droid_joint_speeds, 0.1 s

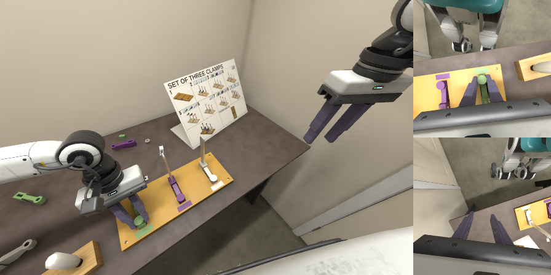R joints 111 80 -85 119 -74 110 -130, 337 -371 1068, 1 0 -100, 15 99 0, 50. L joints 88 46 -100 122 -83 79 -87, 304 146 880, -24 -9 -97, -33 94 0, 26. Torso joints 369. Base. Camera 146 -19 1339, 68 -15 -72, -22 -97 0

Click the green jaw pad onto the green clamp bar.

[0.00, 0.00, 0.00, -0.01, 0.00, 0.00, 0.00, 0.61, -0.05, -0.01, -0.03, 0.00, -0.06, -0.04, 0.00, 1.00, -0.001, 0.000, 0.000, 0.00]
